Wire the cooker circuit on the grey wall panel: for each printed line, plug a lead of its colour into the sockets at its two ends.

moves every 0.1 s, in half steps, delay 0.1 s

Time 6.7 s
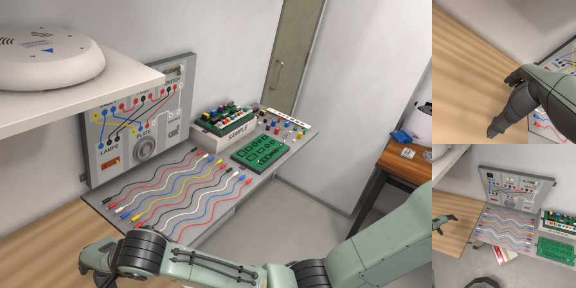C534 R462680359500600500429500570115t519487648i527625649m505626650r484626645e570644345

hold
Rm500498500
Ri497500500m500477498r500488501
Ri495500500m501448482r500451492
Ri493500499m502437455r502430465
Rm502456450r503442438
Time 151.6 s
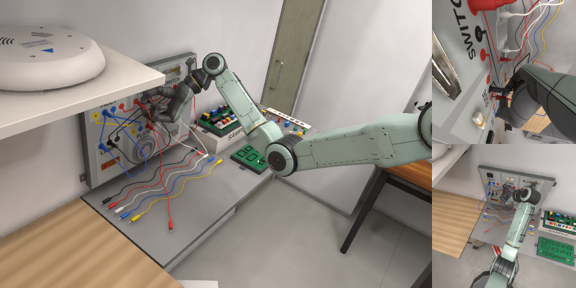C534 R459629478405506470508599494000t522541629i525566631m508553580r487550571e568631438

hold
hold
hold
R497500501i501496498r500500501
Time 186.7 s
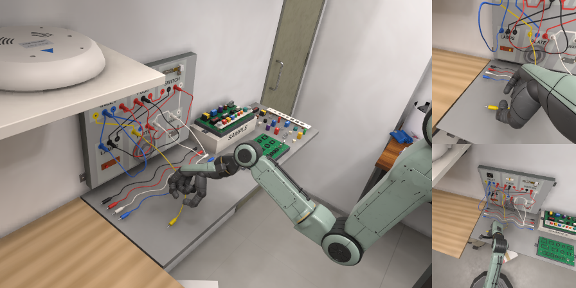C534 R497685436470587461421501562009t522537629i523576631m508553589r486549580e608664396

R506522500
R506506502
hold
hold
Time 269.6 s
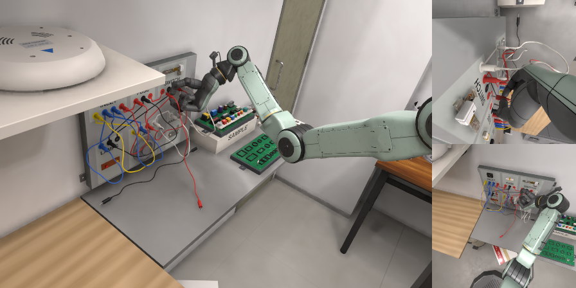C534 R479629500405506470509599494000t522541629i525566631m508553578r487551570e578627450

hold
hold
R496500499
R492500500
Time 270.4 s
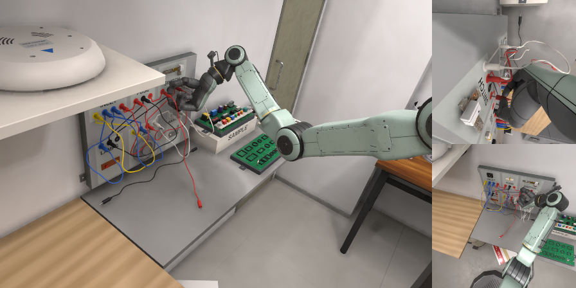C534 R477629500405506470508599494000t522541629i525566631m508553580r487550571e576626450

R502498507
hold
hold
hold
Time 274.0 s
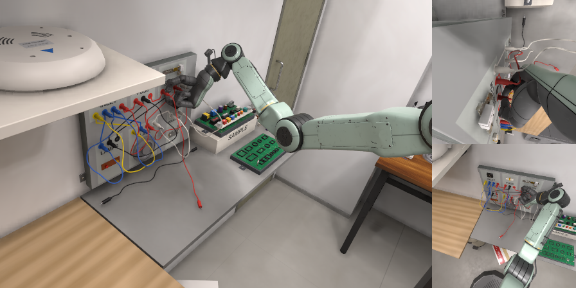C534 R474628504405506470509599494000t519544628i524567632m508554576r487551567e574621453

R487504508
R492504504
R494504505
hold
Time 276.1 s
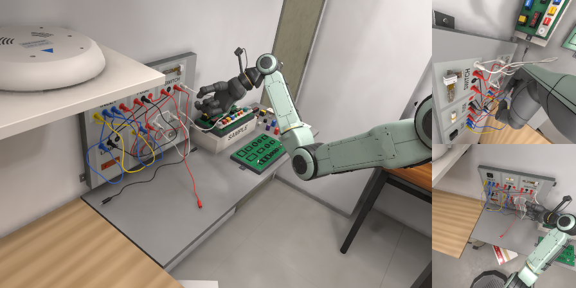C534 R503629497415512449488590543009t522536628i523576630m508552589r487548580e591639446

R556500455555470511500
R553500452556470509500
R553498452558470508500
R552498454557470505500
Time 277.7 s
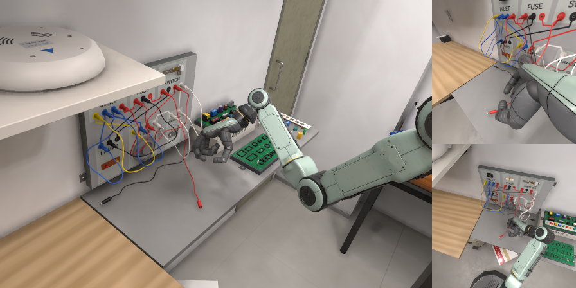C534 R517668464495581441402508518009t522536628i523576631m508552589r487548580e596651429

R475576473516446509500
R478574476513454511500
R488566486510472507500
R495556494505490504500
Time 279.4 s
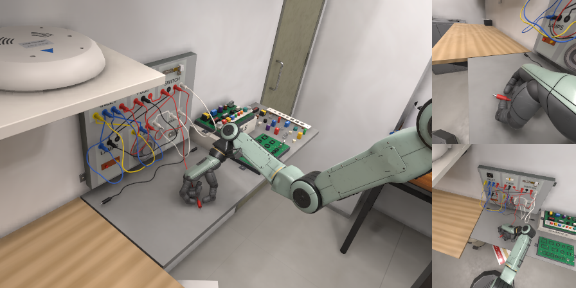C534 R513700453512587453403500475009t522536628i523576631m508552589r487548580e590651426

hold
hold
hold
Rt499501501
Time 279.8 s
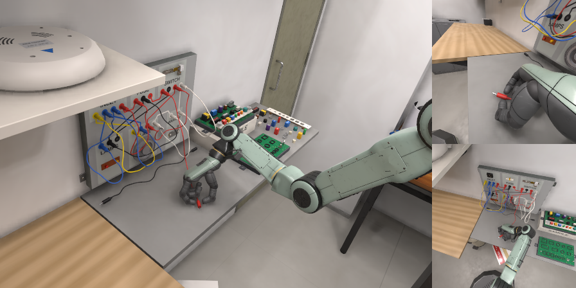C534 R513701453512587453403500475009t523536628i523576630m508552589r487548580e590650426

hold
hold
Rt498500500
R500502500t499503500i501496500
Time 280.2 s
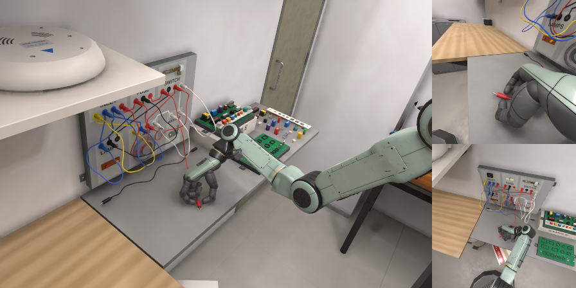C534 R513701453512587453403500475009t523537629i523576630m508552589r487548580e590650426

R502502501t499504500i501495500
Ri500495500
Ri500495500
Ri500495500
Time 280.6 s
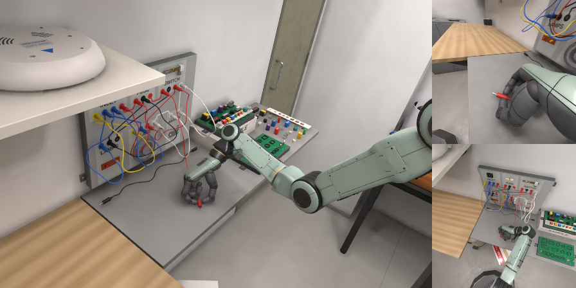C534 R514701453512587453403500475003t523540629i524571631m508552590r487548580e590651426

Rt499502500i500495500
Rt499503500i500495500
Rt499500500i500498499
R500498500t500504498i501496497m500500498r500500498
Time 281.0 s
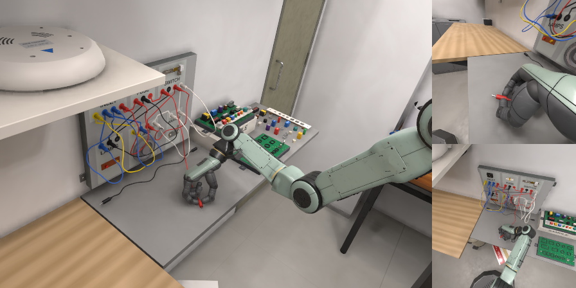C534 R514701453512587453403500475000t523541629i524567632m508552590r487548580e590651426

R499472502499504497500t500507497i501493496m500500496r500500496
R499444504495510494500t500506498i501494498
R496432507487528488500t500503499i500497499m500500496r500500496
R493430510479546481500t501504498i501496498m500500496r500500497
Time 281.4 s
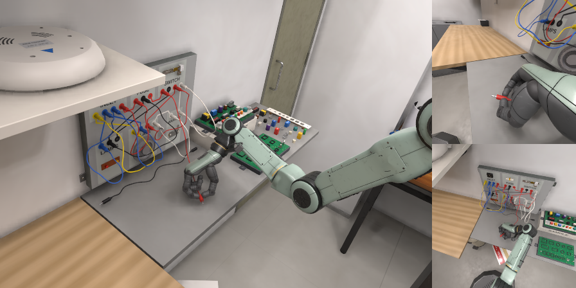C534 R513693454512586450402503482000t522541629i525566631m508553586r487548576e590651426

R493430515475554480500t501505498i501495498m500500496r500500497
R493432515472556481500t501506497i501494497m500500496r500501497
R494432513470556482500t501507497m500500496r500501497
R494432513470554482500i501494497m500500496r500501497
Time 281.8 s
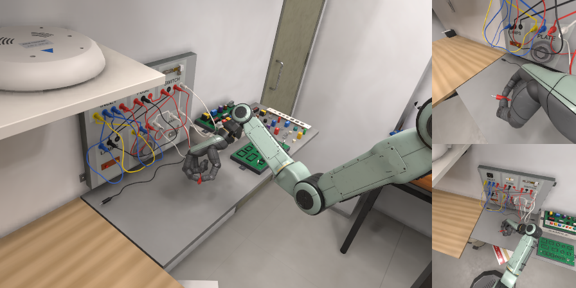C534 R511677456499573432404519521000t522541629i525566631m508553580r487549572e592652426

R496430513467554483500r500501497
R496430511466556487500m500501498
R496432511466556489500
R497432510463554491500m500501499r500502499
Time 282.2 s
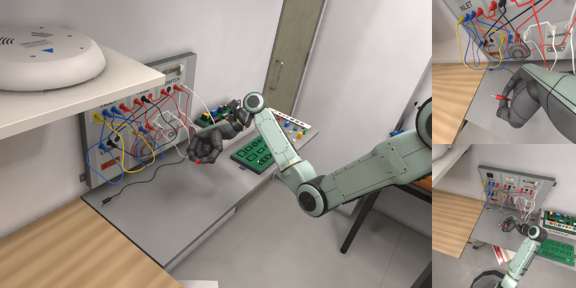C534 R509660458475557422424538552000t522542629i525566631m508553577r487550568e595653425

R496432507463552492500
R495434509462552494500
R490440512458550495500
R484446516456548494500t500506498
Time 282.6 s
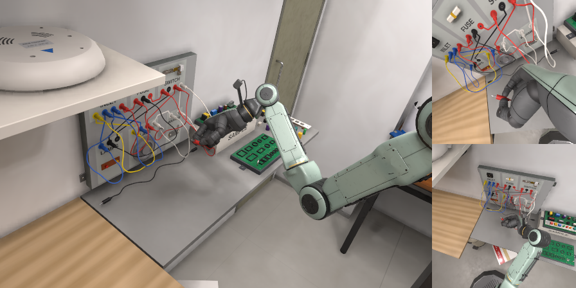C534 R506644460446537425452560564000t522542629i525566631m508554576r487552568e597654424

R476458522452544491500
R468468528451542489500t500507497
R461478532449538488500t501507497
R458484533448536486500
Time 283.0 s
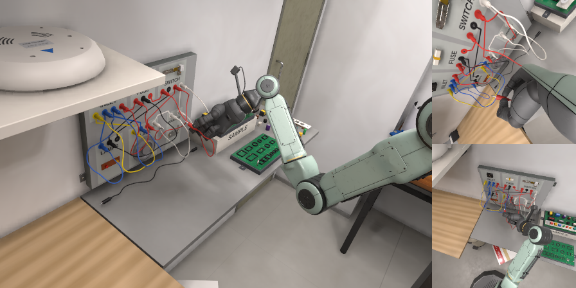C534 R500635466424517437478584550000t522542629i525566631m508554576r487552568e594652426

R458484533447536483500
R456484532448538484500
R456484534450538484500
R453484536453534483500
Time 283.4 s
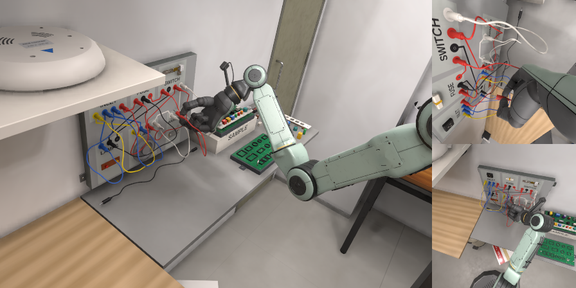C534 R489631474410506457499599516000t522542629i525566631m508554576r487552568e587646433

R445486541466524487500
R441494547483512493500
R446498546495506496500
R454500540
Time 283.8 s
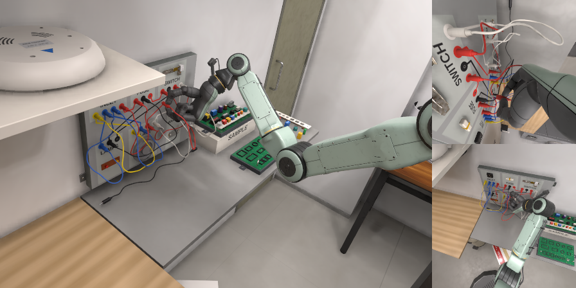C534 R476629484405506469508599493000t522542629i525566631m508554576r487552568e578636440

R471500525
R486498512
R496500505t501506497
Rt501504498i501496498
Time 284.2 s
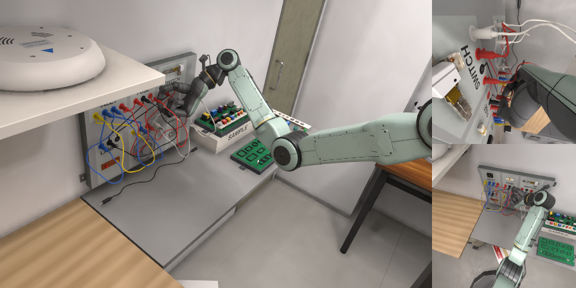C534 R470628489405506470509599493000t522542629i525566631m508554576r487552568e574630444

R500500500500500500500m500500502r500499502
Rm500499503r500498503
Rm500499503
Rr500499502
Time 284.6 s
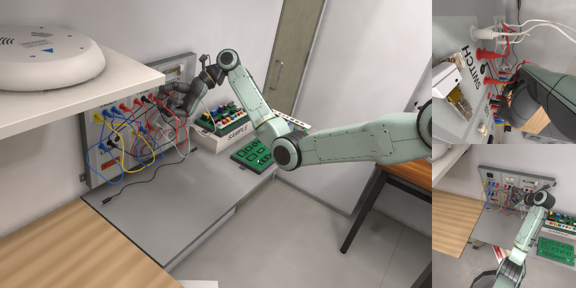C534 R470629489405506470509599493000t522541629i525566631m508553578r487551570e573630444

hold
hold
R497500501
R493500502
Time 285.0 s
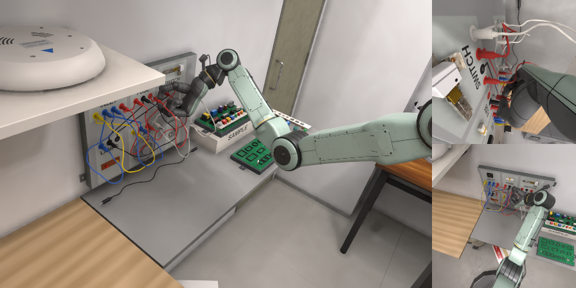C534 R470629489405506470509599494000t522542629i525566631m508553579r487550571e574630444

R491500503
R492502504
R498500508
R503500511
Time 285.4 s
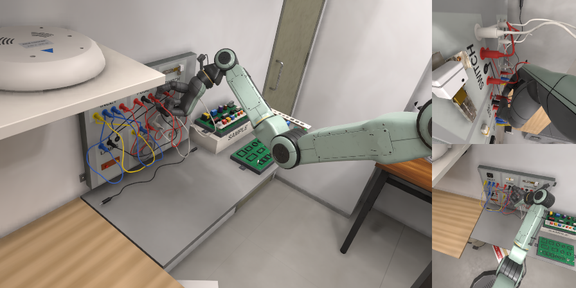C534 R468629490405506470509599494000t522542629i525566631m508553579r487550571e573629445

hold
hold
hold
hold
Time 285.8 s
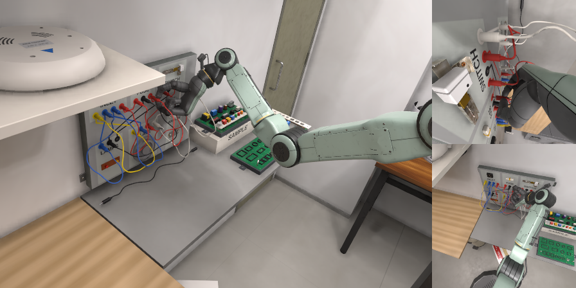C534 R469629491405506470509599494000t522541629i525566631m508553579r487550571e573628445

R499500502t500505498
R499500504i501495497m500500499r500501498
R497498503m500501498
Rr500501498
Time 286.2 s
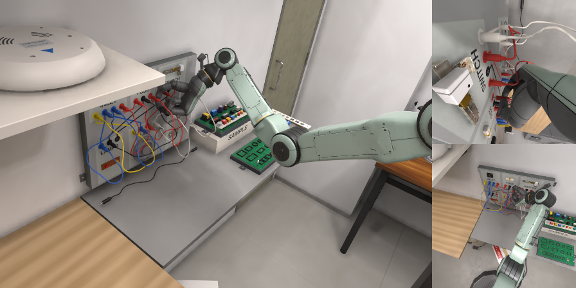C534 R468629491405506470509599494000t522542629i525566631m508553579r487551570e572628445

R497500501t501506498i501494497m500501498r500501498
R497500503t501507497
R497500503t501508497i501492496
R494500505t501509496m500500499
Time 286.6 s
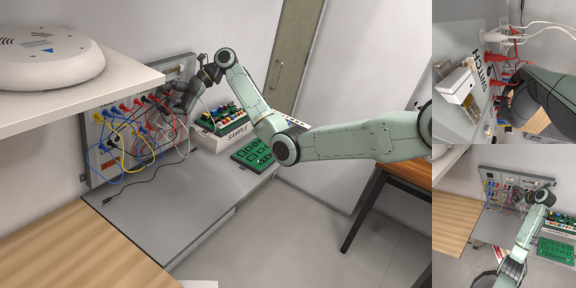C534 R468629491405506470509599494000t521542629i525566631m508554577r487552568e572627446

R492500506t502510496i502490495
Rt502511495i502489494
R495500503
hold
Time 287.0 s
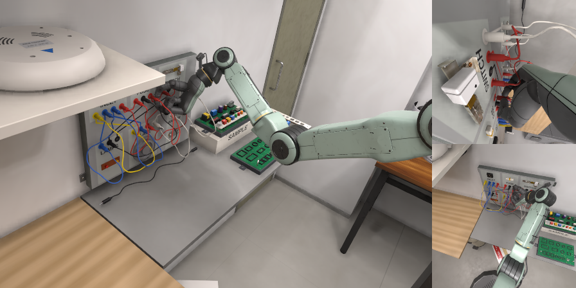C534 R467629492405506470509599493000t521542629i525566632m508554576r487552568e572626446

hold
hold
Rt503513494i503487492
R497502503t504521489i505480487m500500501r500499501
R494502505t505525485i505476482
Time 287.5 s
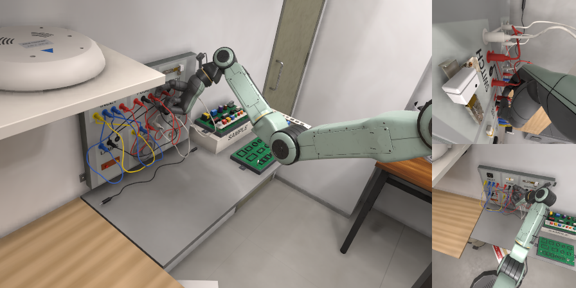C534 R467628492405506470509599493000t521543629i525566632m508554576r487552568e572626446

R494500505i504475482r499500500
R494502505t506525485m500500499
R492502506r500501499
R489502507
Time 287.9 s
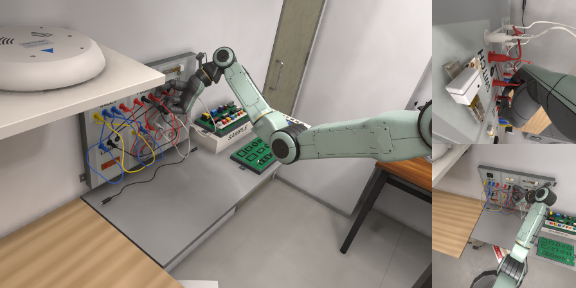C534 R467628492405506470508599494000t520543628i524567632m508554576r486551568e571626446

R489502509
R486502510
R486502510
R489502509
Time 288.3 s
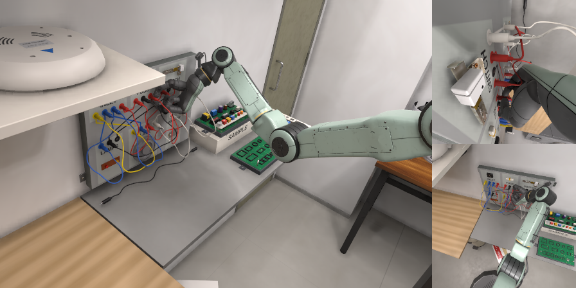C534 R466628493405506470508599494000t520543628i524567632m508554576r486552568e571625447

R486502510
R486502512
R483502514
R481502515
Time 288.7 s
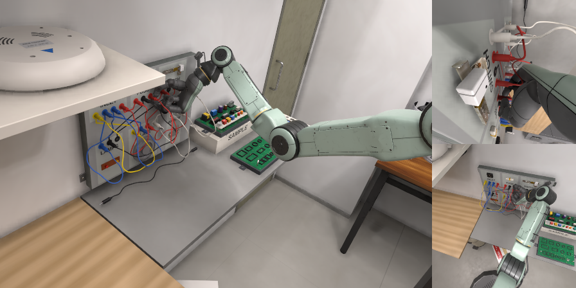C534 R466628493405506470509599493000t519544628i524567632m508554576r486552568e570624447

hold
R489504509
R494504505
hold
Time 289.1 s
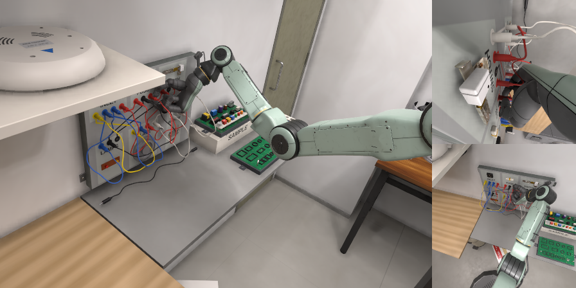C534 R465628493405506470509599493000t518544628i524567633m508554576r486552568e570624447

R494504505
hold
hold
R496504505t507522488i506477483m500500501r500499501
R502502507t506511494i503489491m500499506r500498505
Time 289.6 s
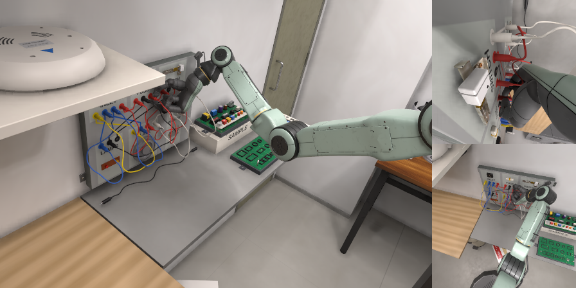C534 R465628493405506470508599494000t518544628i524567633m508554576r486552568e570624447

R517502512t504498499i500504496m500501509r500499507
R539500516t504493501i499509498m500499511r500498509
R575498515506500500500t502492501i498510499m500499508r500498507
R597496503514500502500t500494501i498506501
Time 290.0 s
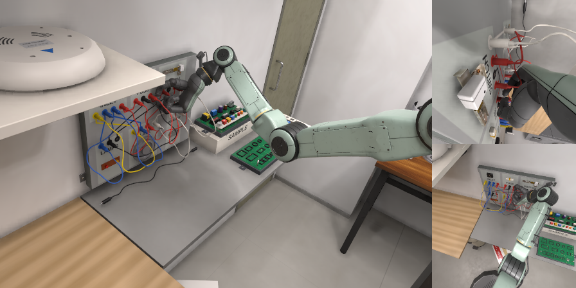C534 R469628495405507470509599494001t522542628i525570629m508554585r486550575e573625448

R584498480523502501500t500498500i500502500
R561500460529502501500r500500501
R549502452532500499500
R549504452534502500500
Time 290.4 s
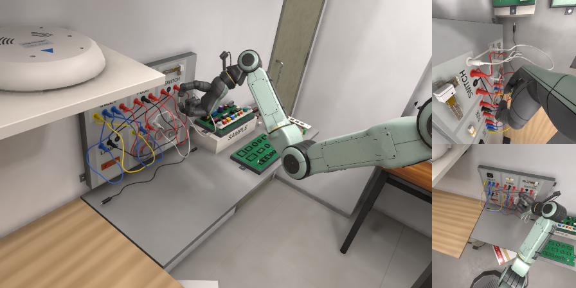C534 R487628493404510474508599510010t522536629i524577630m508552589r486548579e583638442

R555504450535502501500
R564502445537502501500
R565502441540504500500
R563506438542504499500
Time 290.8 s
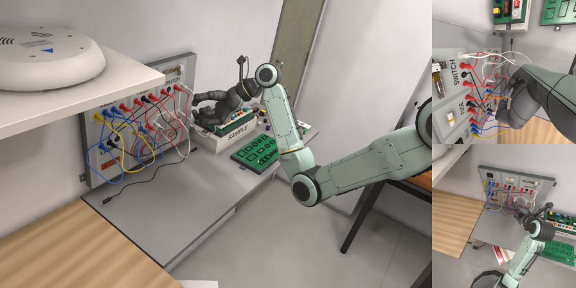C534 R500629483403516479508593536010t523536629i524577630m508552589r486548580e592650428

R564510436542504499500
R554518429541502496500
R523540419540494485500
R488564412538486474500
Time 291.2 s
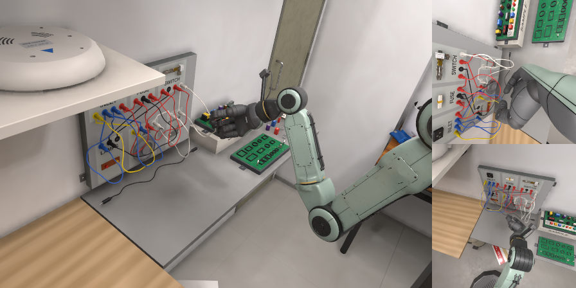C534 R514631469403523489511576564010t523536629i524577630m508552589r486548580e604661408

R457578417532480466500
R438582424526478464500
R434582429527474462500
R436580430528472463500
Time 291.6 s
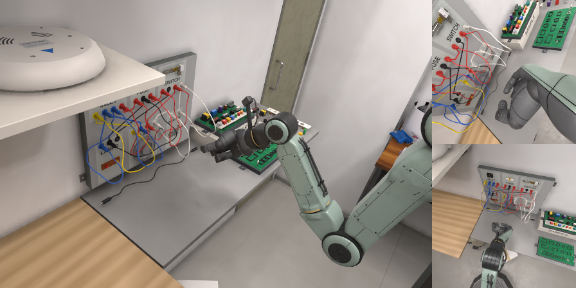C534 R507648451413547485516554583010t523536629i524577630m508553589r486548580e608664395

R437580428530470463500
R435580425533468462500
R434580425537466463500
R429580432535466467500
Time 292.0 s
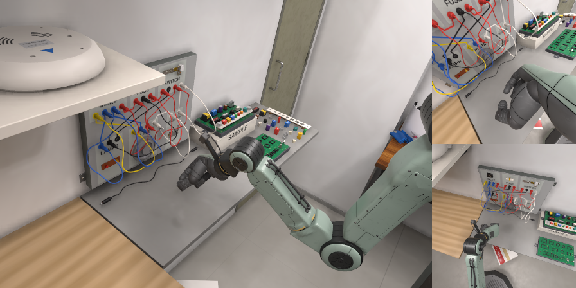C534 R494668434435574483507528596010t523536629i524577630m508553589r486548580e603663391

R423574453532468470500
R416562482528474477500
R413544523516486488500
R414526555505494497500
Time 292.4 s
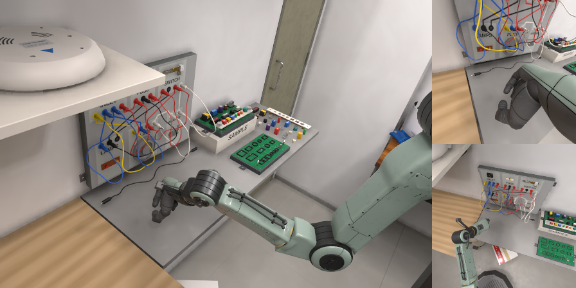C534 R478685423457590492486502599010t523536629i524577630m508553589r486548580e592661388

R417516570
R421512572
R426510567
R433506561
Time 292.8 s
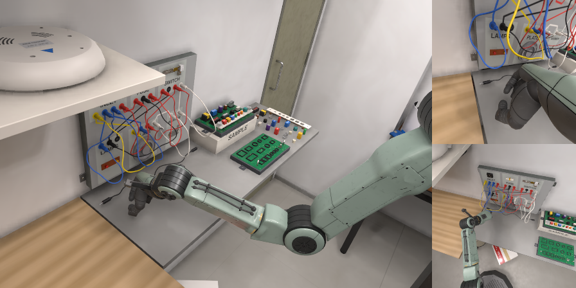C534 R459690435460591493483500599010t523536629i524577630m508553589r486548580e575653394

R446502550
R462500542
R476498528
R488496517
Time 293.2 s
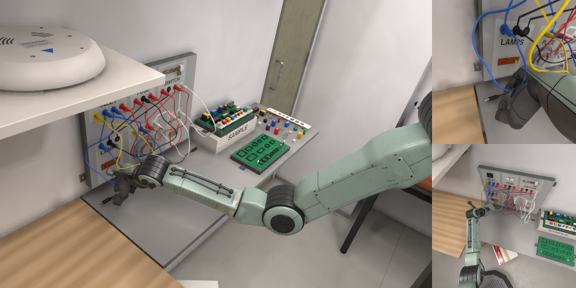C534 R446692445459591493483500599010t523536629i524577630m508553589r486548580e563644400

hold
hold
hold
R499500502
hold
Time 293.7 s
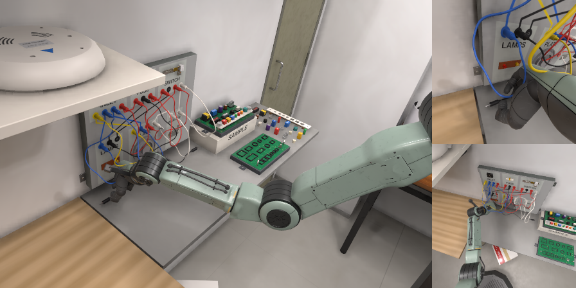C534 R445692447458591493484500599010t523536629i524577630m508552589r486548580e561642401

R489510496500502500500
R473522492500504500500
R469528492
R475530494500502500500
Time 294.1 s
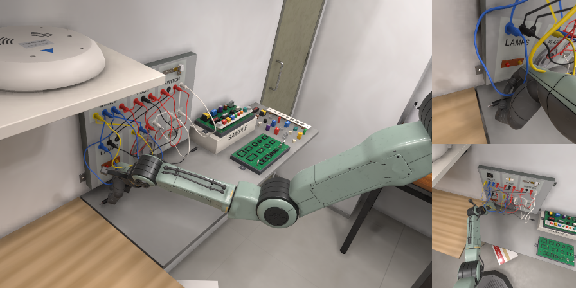C534 R442694447458591494485500599010t523536629i524577630m508553589r486548580e558640400

R489526494499496502500
R504516495499488502500
R516508497499478504500
R518504495498470506500
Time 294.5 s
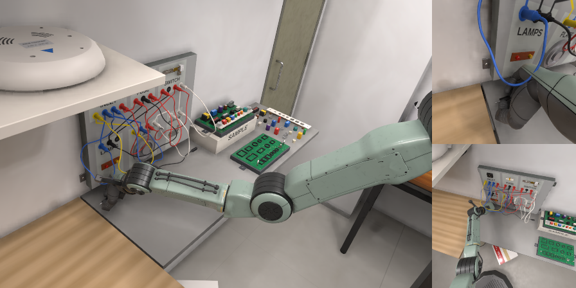C534 R439700445458591492482500598010t523536629i524577630m508553589r486548580e555638401

R518502495497470503500
R514500496497472501500
R511502499496472499500
R511502499496472499500
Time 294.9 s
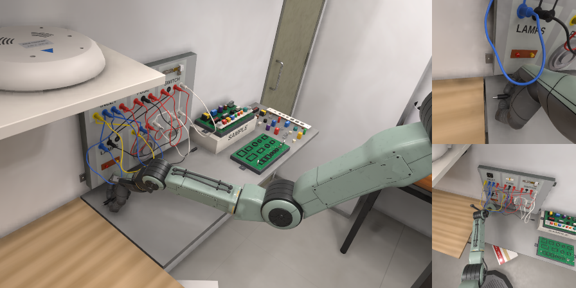C534 R443700444459589481460501592010t523536629i524577630m508552589r486548580e564644403

R512500502497474501500
R513502500497474501500
R510502501499474504500
R511502499500476506500
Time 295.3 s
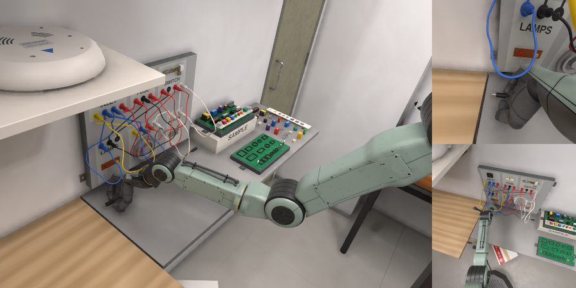C534 R445701443465589471442503581010t523536629i524577630m508552589r486548580e567645406

R510502501500480506500
R506502500499486504500
R504504499499494502500
R503502499499498502500
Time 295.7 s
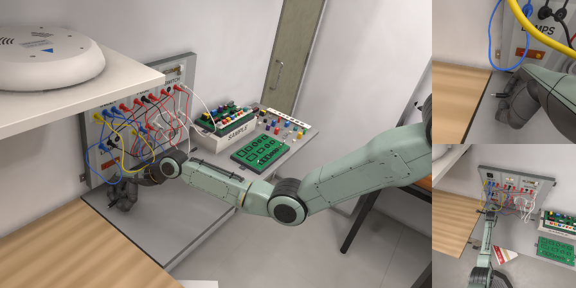C534 R447701443466588466430500572010t523536629i524577630m508552589r486548580e569646409

Rt499500500
R500502500
hold
hold
